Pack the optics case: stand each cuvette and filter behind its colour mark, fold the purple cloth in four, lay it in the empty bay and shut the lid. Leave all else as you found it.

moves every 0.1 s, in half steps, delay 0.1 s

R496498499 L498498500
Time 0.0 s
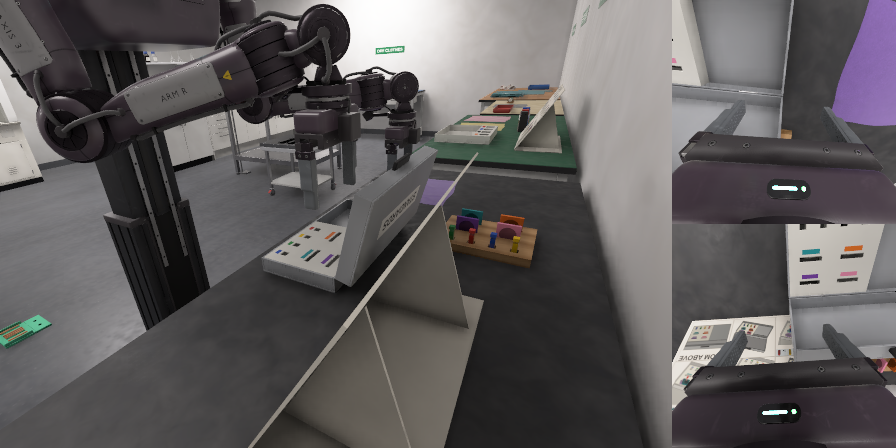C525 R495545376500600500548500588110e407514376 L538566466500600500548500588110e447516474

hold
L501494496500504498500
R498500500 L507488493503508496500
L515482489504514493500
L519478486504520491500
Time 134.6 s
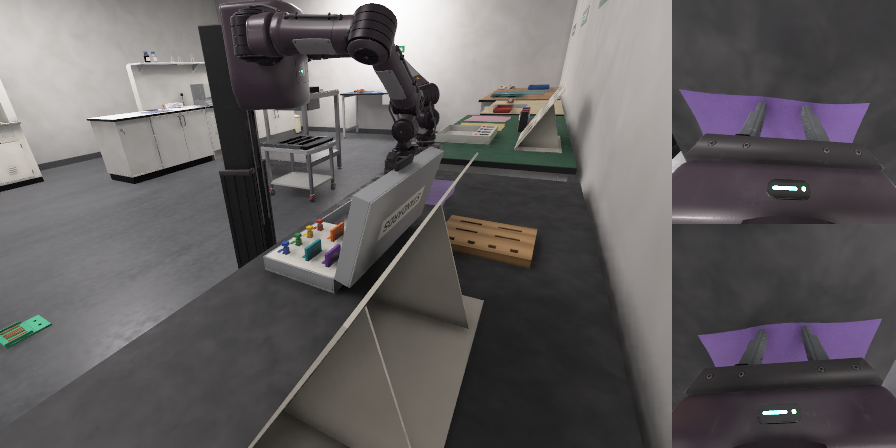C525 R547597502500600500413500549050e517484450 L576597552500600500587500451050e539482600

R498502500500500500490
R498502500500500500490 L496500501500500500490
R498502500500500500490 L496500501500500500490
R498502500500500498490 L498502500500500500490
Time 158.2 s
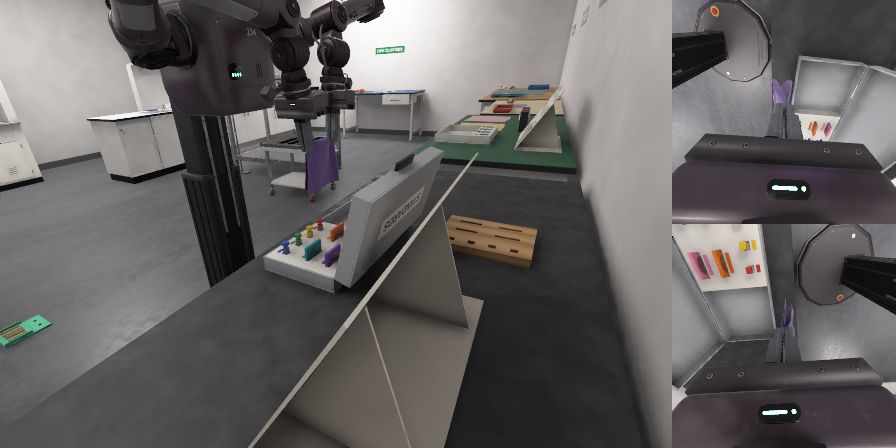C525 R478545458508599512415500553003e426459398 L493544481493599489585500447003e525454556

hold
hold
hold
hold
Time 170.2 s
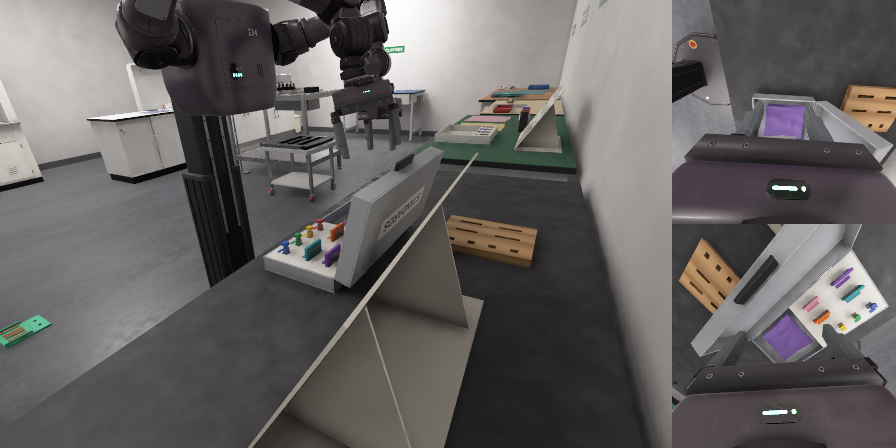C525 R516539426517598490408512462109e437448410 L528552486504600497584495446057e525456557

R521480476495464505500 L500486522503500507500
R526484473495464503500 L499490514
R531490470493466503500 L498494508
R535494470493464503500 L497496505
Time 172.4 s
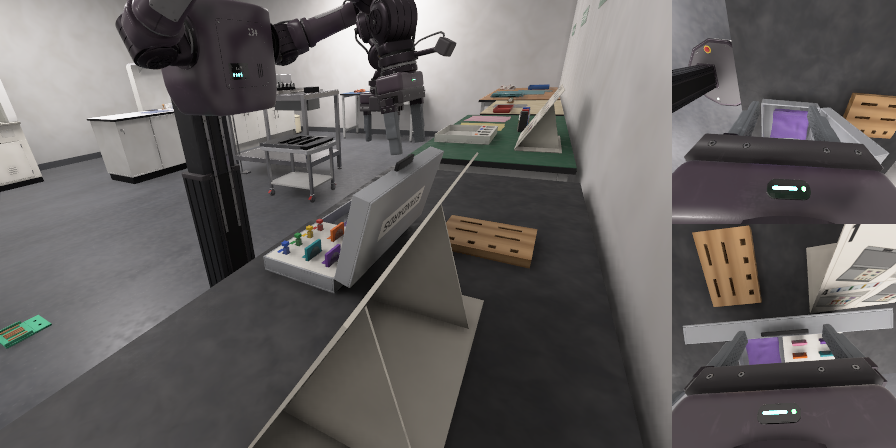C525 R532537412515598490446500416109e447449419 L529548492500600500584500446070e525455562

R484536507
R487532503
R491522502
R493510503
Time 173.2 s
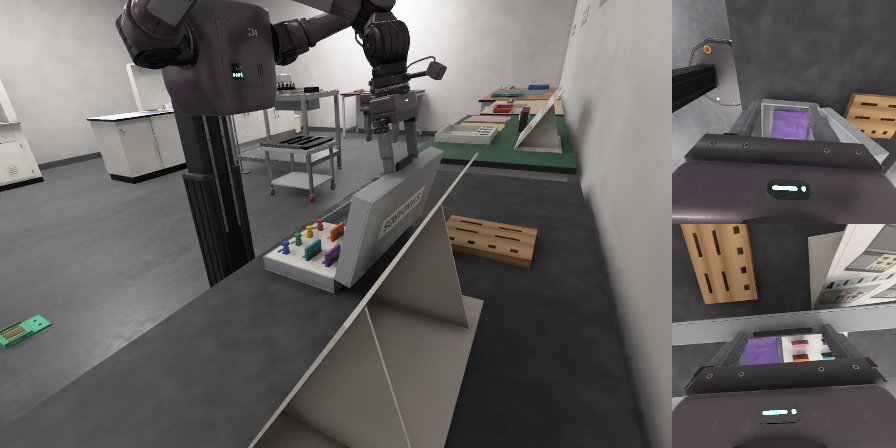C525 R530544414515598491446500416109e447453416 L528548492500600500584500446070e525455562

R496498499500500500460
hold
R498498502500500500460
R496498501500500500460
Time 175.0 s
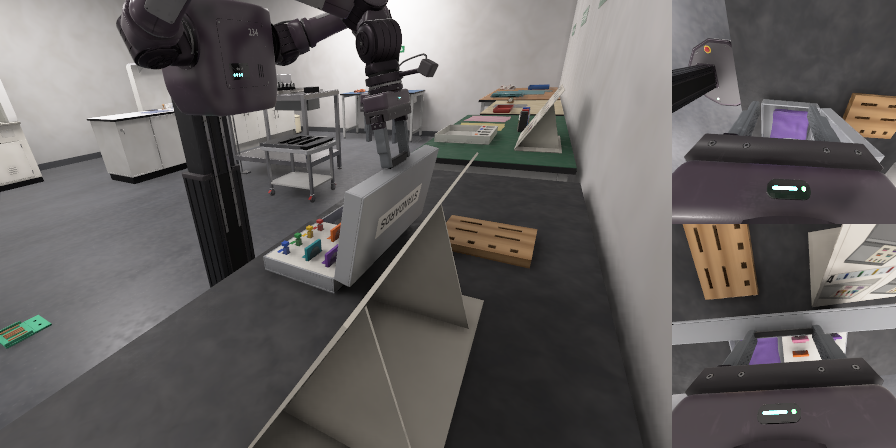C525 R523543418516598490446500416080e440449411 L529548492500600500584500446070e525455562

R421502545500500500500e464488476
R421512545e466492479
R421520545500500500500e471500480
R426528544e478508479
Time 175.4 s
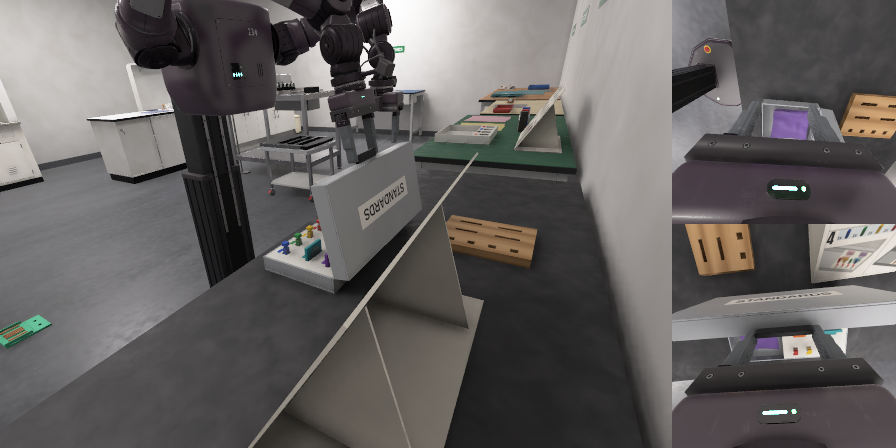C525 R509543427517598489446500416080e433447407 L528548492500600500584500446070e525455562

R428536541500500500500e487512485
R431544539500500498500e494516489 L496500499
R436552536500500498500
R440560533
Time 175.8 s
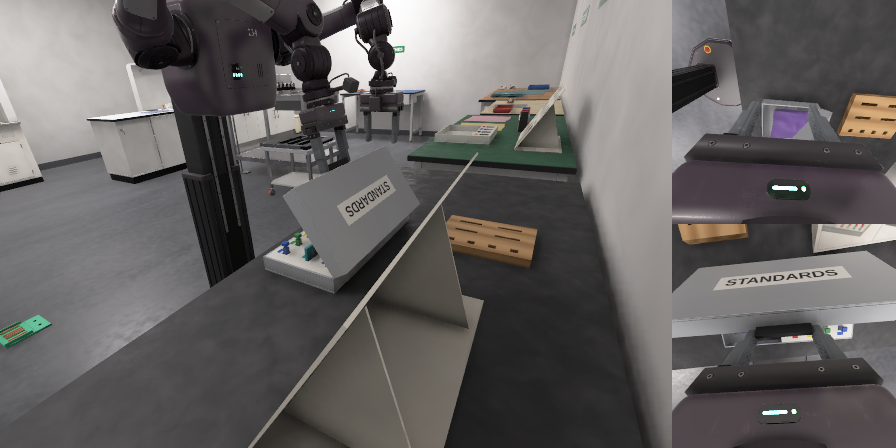C525 R494551436519597488446500416080e429449404 L528548492500600500584500446070e525455562

R445566530500500498500
R452572525
R459574522500500498500
R468568516e525540505
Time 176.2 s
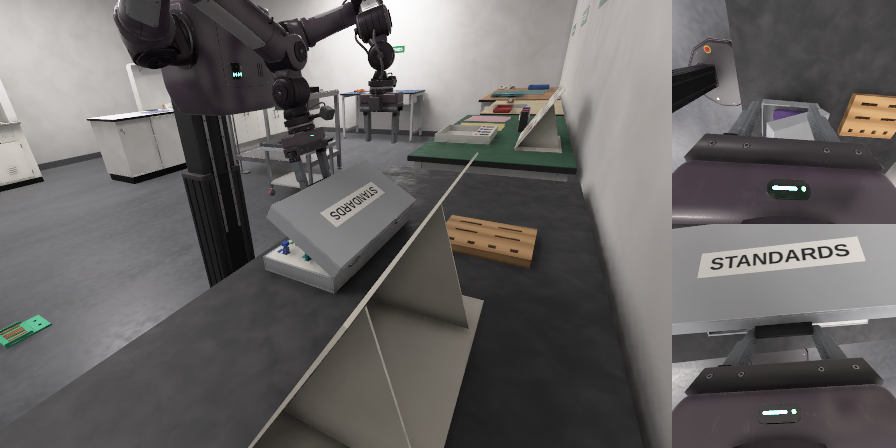C525 R483565444520597487447500416080e433456403 L528548492500600500584500446070e525455562

R478560510500500500500e522538504
R484552507e509548494
R489546504500500498500e502552490
R491542502e503546495
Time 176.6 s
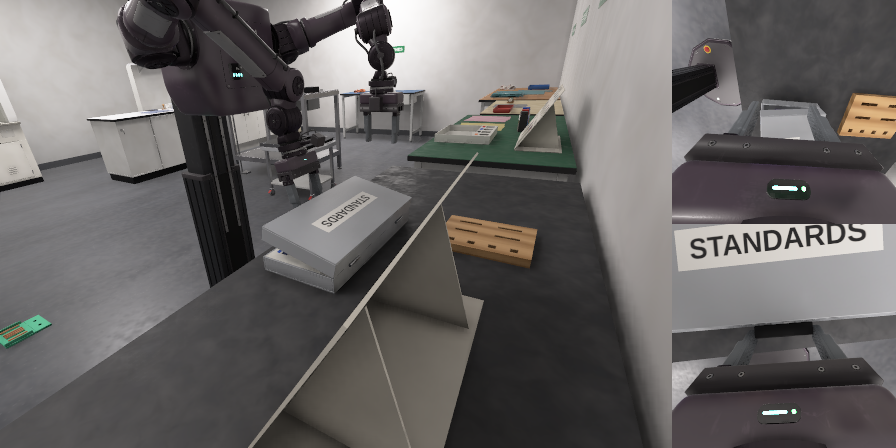C525 R478579447521597487446500416080e437466403 L528548492500600500584500446070e525455562

R494538501e501544494
R496532499e492544488
R496526499500500500500e495536493
R496518499e497524495
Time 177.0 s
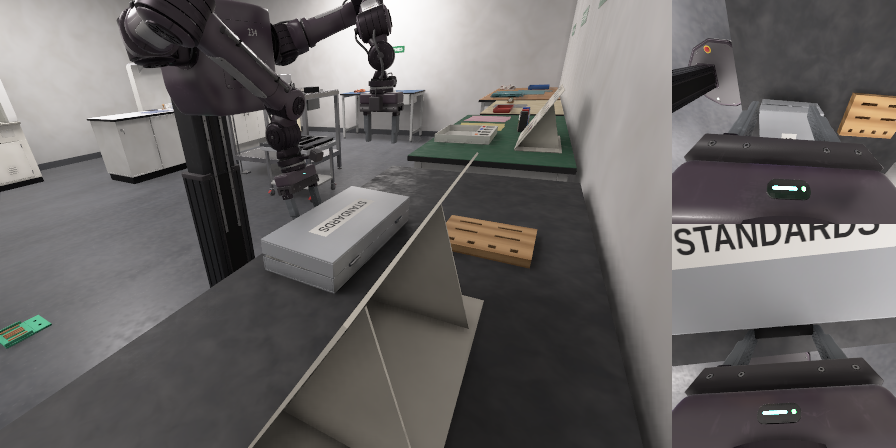C525 R477587447522597486447500415080e437475402 L528548492500600500584500446070e525455562

Re498512498
hold
hold
R496504499
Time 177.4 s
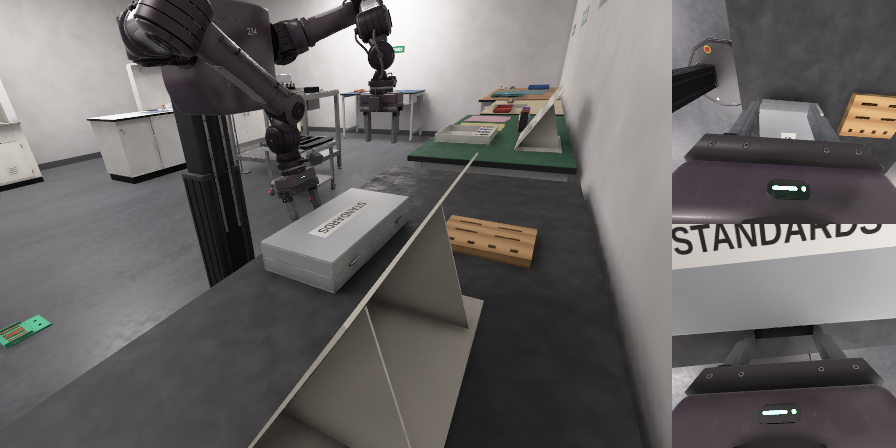C525 R477588447523596486447500415080e437478401 L528548492500600500584500446070e525455562

R496500499502500500526
hold
hold
hold
hold
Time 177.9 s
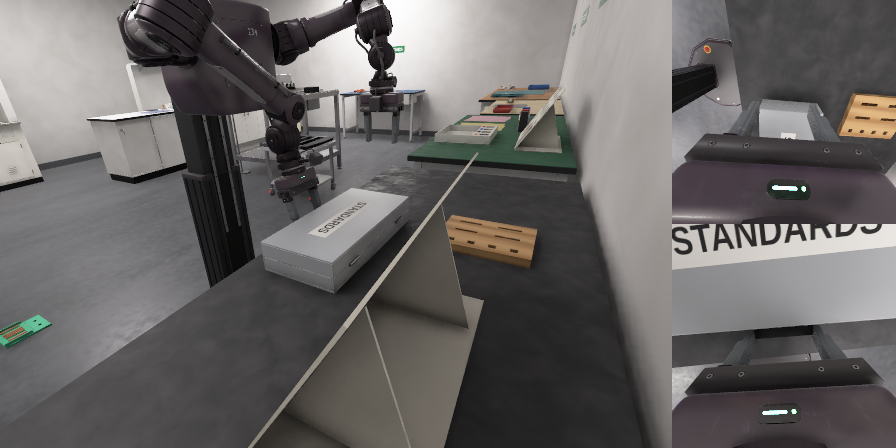C525 R477588447522596486447500415080e437478401 L529548492500600500584500446070e525455562

R500498500
R500498502
R495492505
R486484509500500500504
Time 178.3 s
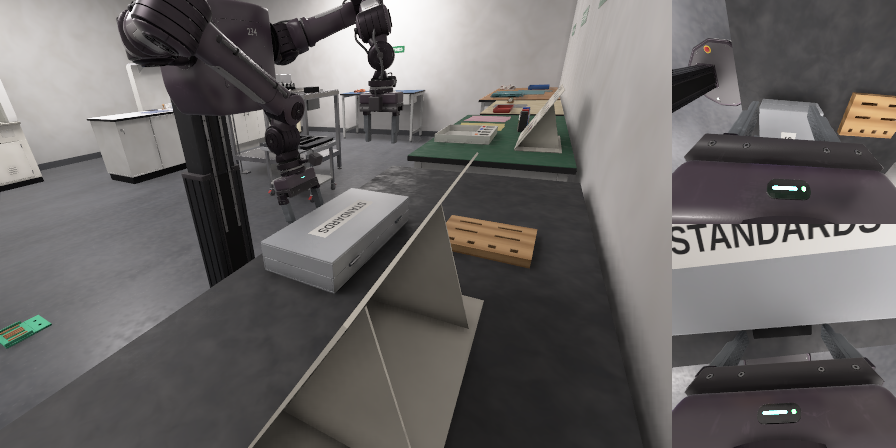C525 R477589447522597487447501416106e436478401 L528548492500600500584500446070e525455562

R479466512
R474448515
R479428514
R483416511e488444500
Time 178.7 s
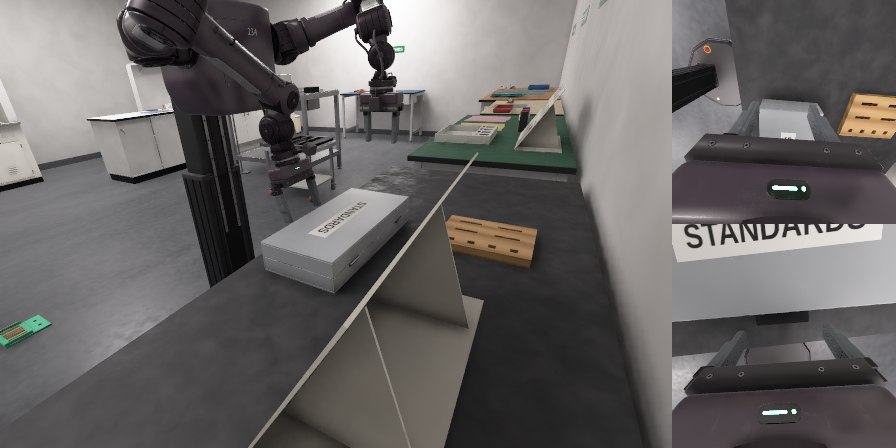C525 R473581449522597487446501416110e435474400 L528548492500600500584500446070e525455562

R486418507
R489430506
R491452506
R493470503
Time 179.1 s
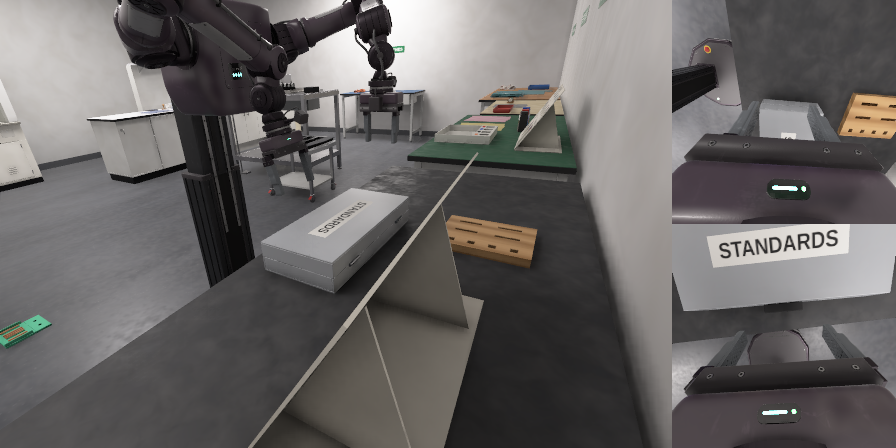C525 R470564451522597487447501416110e432463400 L528548492500600500584500446070e525455562

R496486501
hold
hold
hold
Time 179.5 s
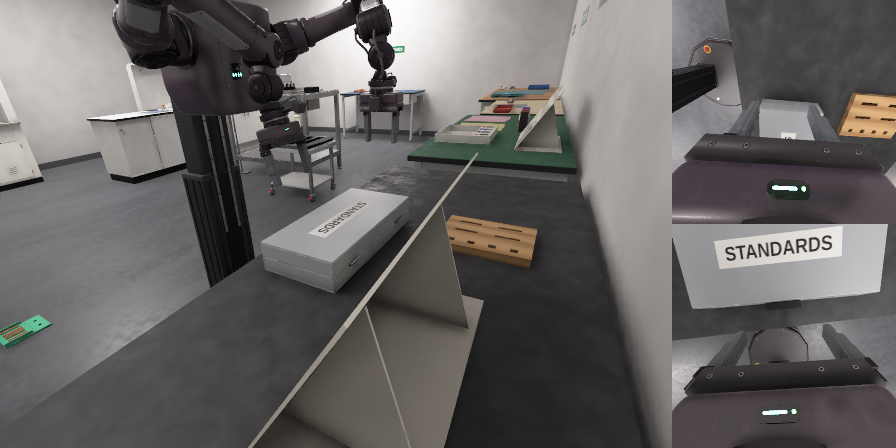C525 R470560452522597487447501416110e431461400 L528548492500600500584500446070e525455562

hold
hold
R499500504
hold
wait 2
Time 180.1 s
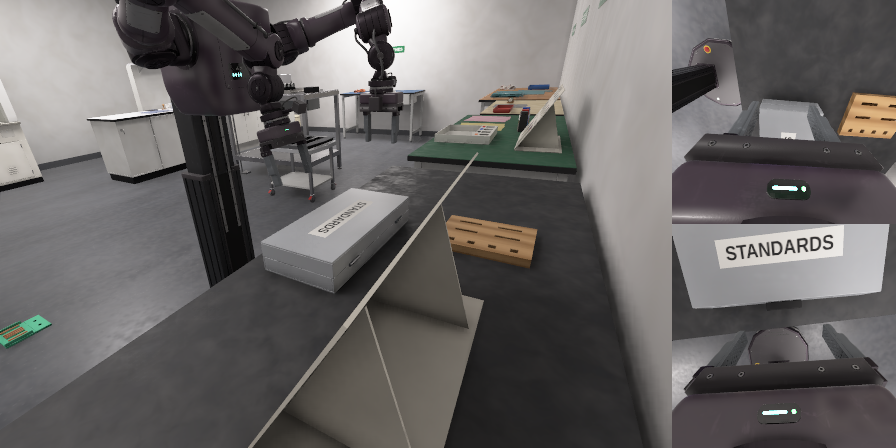C525 R470560452522597487447501415110e431461400 L528548492500600500584500446070e525455562

hold
hold
hold
hold
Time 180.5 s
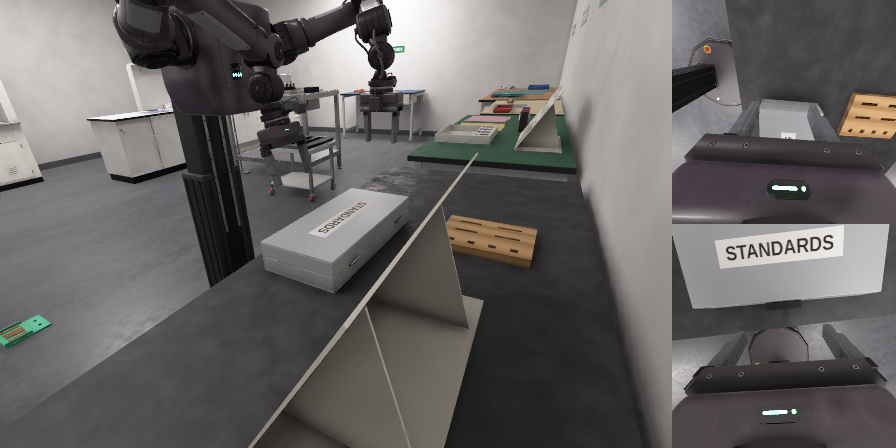C525 R470560452522597487447501415110e431461400 L528548492500600500584500446070e525455562

hold
hold
hold
hold
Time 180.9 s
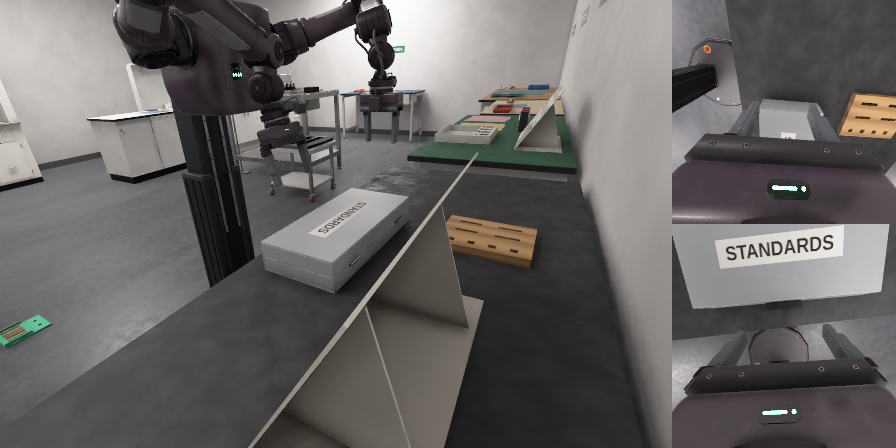C525 R470560452522597487447501415110e431461400 L528548492500600500584500446070e525455562

done
